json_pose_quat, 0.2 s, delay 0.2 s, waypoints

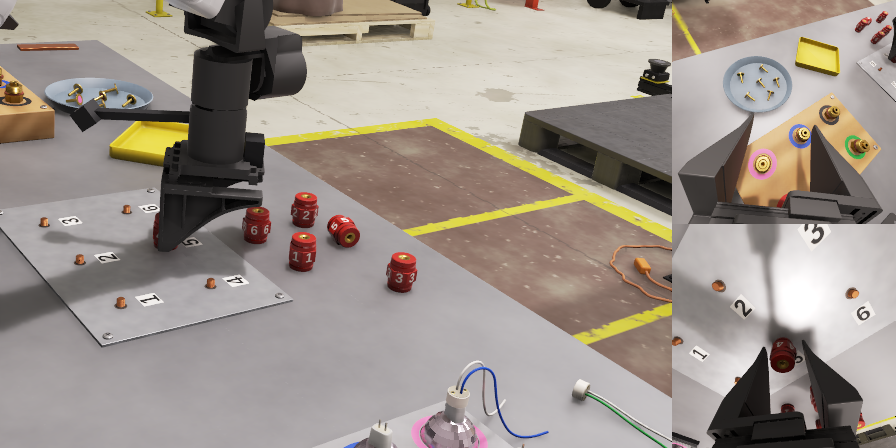R 385 -155 21, -1 0 -100, 38 92 0, 46. L 315 352 109, 64 -45 -62, -57 -82 2, 75. Camera 60 -1019 454, 48 78 -40, 87 -47 12
{"right": {"position": [0.385, -0.155, 0.021], "rotation": [0.005, -0.195, -0.981, 0.001], "gripper": 0.046}, "left": {"position": [0.315, 0.352, 0.109], "rotation": [0.136, 0.861, -0.264, 0.413], "gripper": 0.075}}

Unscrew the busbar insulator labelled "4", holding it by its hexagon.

{"right": {"position": [0.384, -0.157, 0.022], "rotation": [0.005, -0.452, -0.892, 0.001], "gripper": 0.024}}
